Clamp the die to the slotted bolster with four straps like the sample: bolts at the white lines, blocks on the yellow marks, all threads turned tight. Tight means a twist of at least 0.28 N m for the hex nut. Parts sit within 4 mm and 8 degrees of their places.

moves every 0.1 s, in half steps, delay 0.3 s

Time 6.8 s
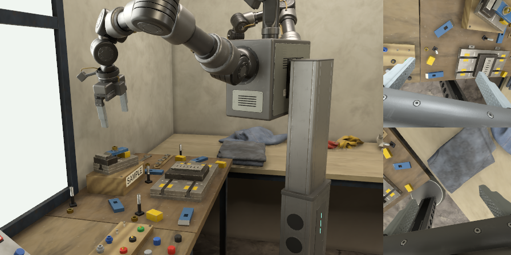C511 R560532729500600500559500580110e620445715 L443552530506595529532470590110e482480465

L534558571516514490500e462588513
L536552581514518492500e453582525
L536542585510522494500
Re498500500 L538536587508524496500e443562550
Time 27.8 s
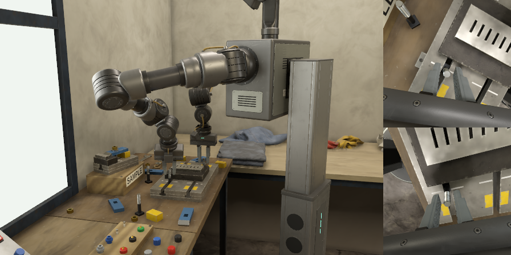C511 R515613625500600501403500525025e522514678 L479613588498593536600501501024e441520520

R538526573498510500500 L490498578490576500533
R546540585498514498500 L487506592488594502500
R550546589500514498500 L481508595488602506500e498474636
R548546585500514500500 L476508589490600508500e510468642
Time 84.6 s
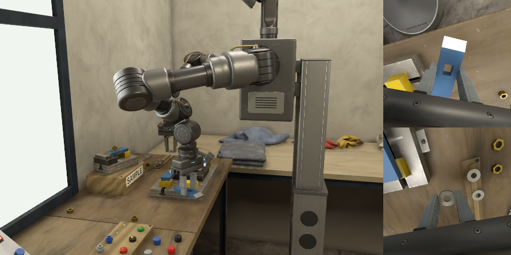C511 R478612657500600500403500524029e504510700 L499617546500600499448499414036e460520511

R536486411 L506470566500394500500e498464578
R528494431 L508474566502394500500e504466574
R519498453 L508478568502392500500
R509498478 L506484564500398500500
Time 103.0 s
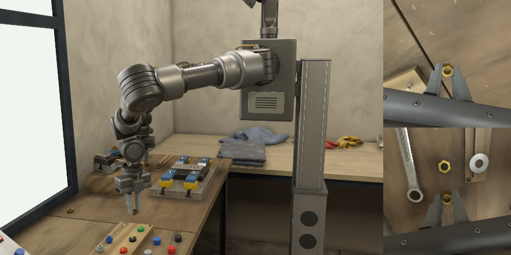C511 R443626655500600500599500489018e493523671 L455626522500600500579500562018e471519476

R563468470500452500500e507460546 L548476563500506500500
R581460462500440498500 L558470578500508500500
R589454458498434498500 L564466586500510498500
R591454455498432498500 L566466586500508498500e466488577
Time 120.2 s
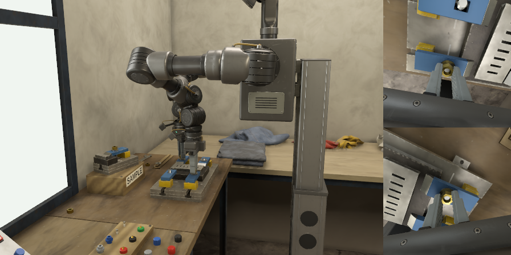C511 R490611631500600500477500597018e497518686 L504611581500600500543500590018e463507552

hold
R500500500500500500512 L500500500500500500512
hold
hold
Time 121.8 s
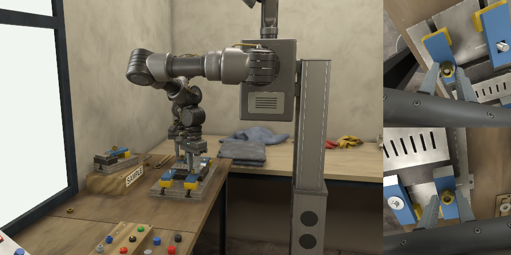C511 R490611631500600500400500496030e496512684 L503612581500600500420500560030e462509551

R502500500500380500500 L500500498500380500500e502502500
R500500500500380498500 L500500500500380500500
R500500500500382498500e496476488 L500498500500382500500
R500500500498382500500 L500500500500382500500
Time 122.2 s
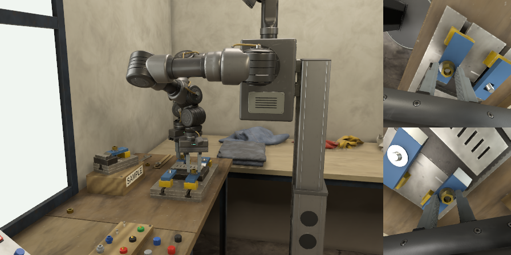C511 R490611631500600500441500419030e495508681 L504612581500600500403500474030e462510550

R500498498498378500500 L500500500500378500500
R500498500500380500500 L500500500500380500500e498502498
R500500500500382500500 L500500500500382500500
R500500500498380500500e502502504 L502500500500380500500
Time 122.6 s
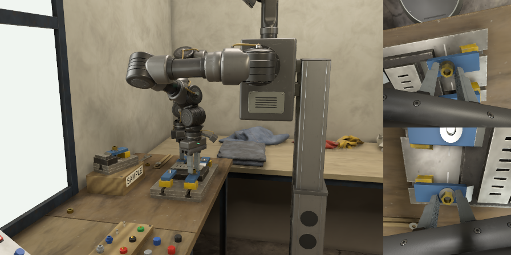C511 R490611630500600500526500404030e494504679 L504612581500600500460500408030e462512549

R500500502500380500500 L502500500500380500500
R500500502500380500500e500502502 L500500500500380500500
R500498500500382500500e500502504 L500498500500382500500
R500500498500384500500 L500500500500382500500
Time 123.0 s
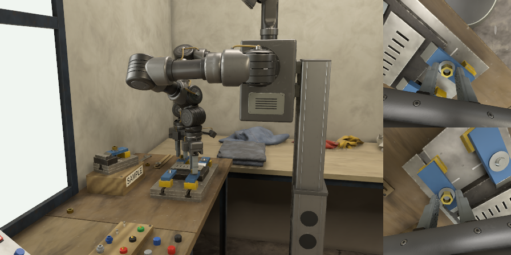C511 R490611631500600500592500461030e494503678 L504612581500600500547500412030e462513549

R500500498500396498500 L500500500500396500500
R500500500500418498470e502506508 L500500500500418500470e500500500
R500500500500452500500 L500500500500452500500
R502500502500484500500 L500500500500484500500
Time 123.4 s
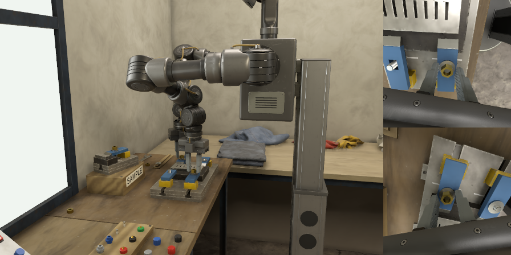C511 R490611631500600500591500542030e494502677 L504612581500600500597500476030e462514548

hold
R500500500500508500500 L502500500500508500500
R500500498500550500500 L502500500500550500500
R500500498500596500500 L500500500500596500500
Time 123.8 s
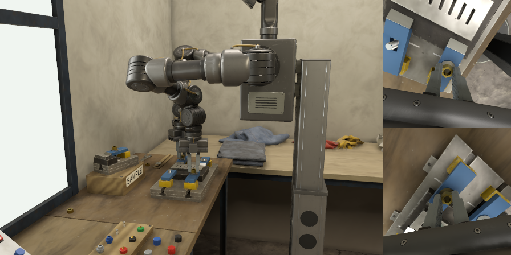C511 R490611631500600500579500561018e494504679 L503612582500600500600500498018e462514548

R500500500500614500500 L500500500500616500500e500490502
R502500500500618500500 L500500500500620500500
R502500500500622502500 L500500500500620500500
R500500500502620500500 L500500500500620500500
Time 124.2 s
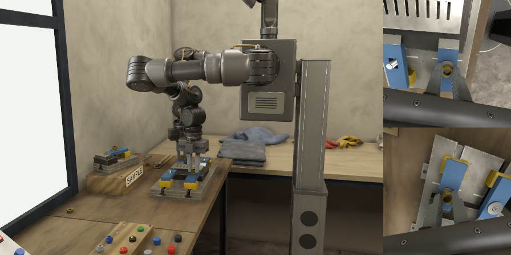C511 R490611631501600500600499508018e495507681 L504612581500600500582500443018e462513548

R500500500500622500500 L500500500500622500500
R500500500500620500500e502514508 L500500500500620500500e502488506
R502500500500620500500 L500500500500620502500
R500500500502620500500 L500500500500620502500
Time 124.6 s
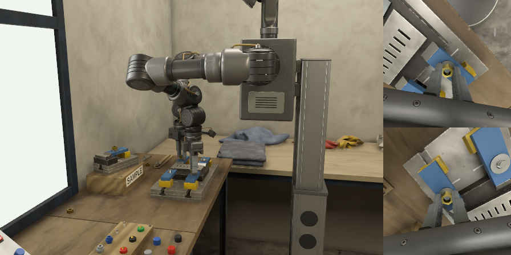C511 R490611631500600500568500427018e496512683 L504612581500600500507500400018e462513548

R500500500502620500500 L500500500500620502500
R500500500500620500500 L500500500500620500500
R500500500500620500500e504514506 L500500500500620500500e498494504
R502500500500618500500e498492496 L500500500500618500500
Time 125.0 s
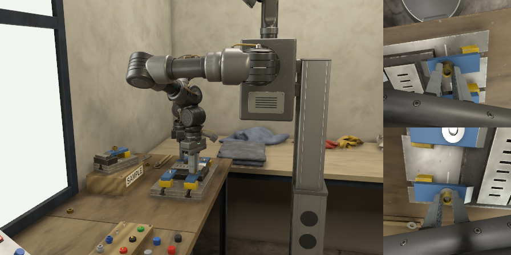C511 R490611631500600500485500401018e497515685 L504612581500600500426500433018e462511550

R502500500500620500500e498490496 L500500500502620500500
R502500498500620500500 L500500500502620500500
R500500498500622500500e500504500 L500500500500622502500e502494508
R500500500500622498500e498494496 L500500500500622502500
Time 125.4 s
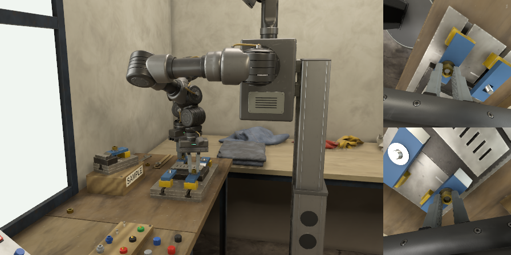C511 R490611631500600500414500450018e497516685 L504612581500600500401501515018e462510550

R502500500500620498500 L500500500500620500500
R502500500500612500500e502508502 L500500500500612500500e504492506
R502500500500572500500 L500500500500570500500
L500500500500526500500
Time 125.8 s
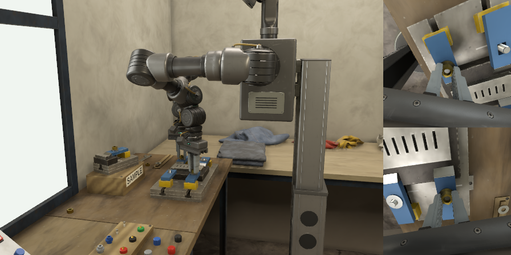C511 R490611631500600500407500537018e497517685 L504612581500600500451500587018e463509551

hold
hold
R500500500500500498512 L500500500500500500512
hold
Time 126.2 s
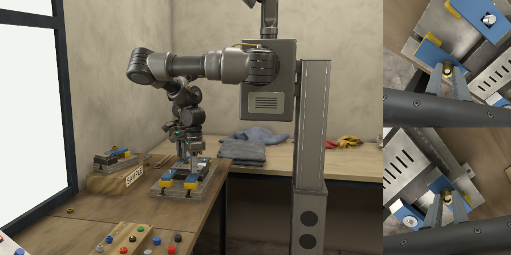C511 R490612631500600500423500564018e497517685 L504612582500600500480500598018e463508552

hold
hold
R500500500500492500500 L502500498500492500500
R500500500500452500500 L502500498500452500500
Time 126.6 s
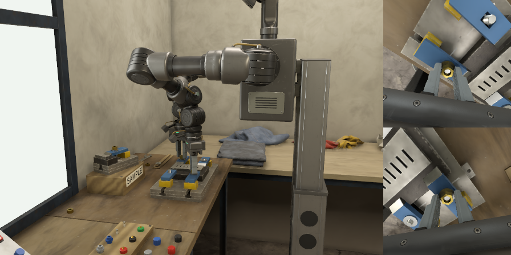C511 R490612631500600500423500564030e497517685 L504612582500600500481500598030e463508552

R500498498500410500500 L500500500500410500500
R500498498500390500500 L500500500500390500500
R502500500500386500500e496480492 L500500500500384500500e500502500
R500500500500386500500 L500500500500386500500
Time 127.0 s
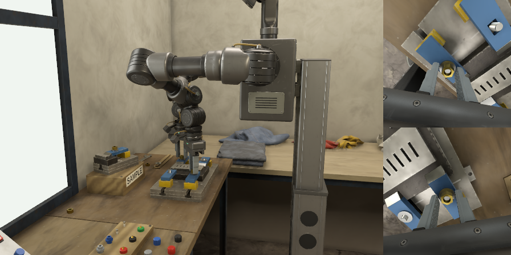C511 R490611631500600500406500534030e497516685 L504612581500600500449500586030e463509551

R500500500500386500500 L500498500500388500500
R500500500498388500500e496478492 L502500500500386500500
R500500500498386500500 L500500500500386500500
R502498500500386500500 L500500500500388500500e500500500
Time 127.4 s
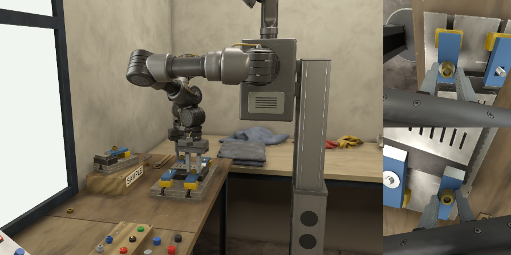C511 R490612631500600500412500452030e496513683 L504612581500600500402501518030e462510550

R500498500500388500500 L500498500500388500500
R500500500500388500500 L502500500500386500500
R500500500500386500500 L500500500500386500500
R500500500500386500500 L500500500500386500500
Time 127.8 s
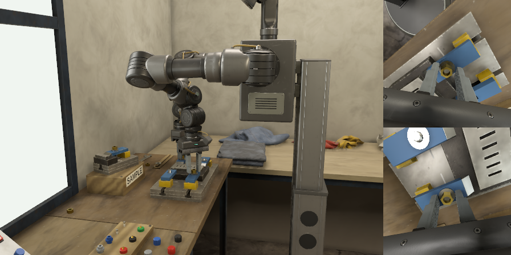C511 R490611631500600500479500402030e495508681 L504612581500600500422500438030e462511549

R500500500500390500500e498480488 L500500500500390500500e500500500
R500500500500414500500 L500500500500414500500
R500498500500444500470 L500500500500444500470
R502500500500474498500 L502500500500472500500
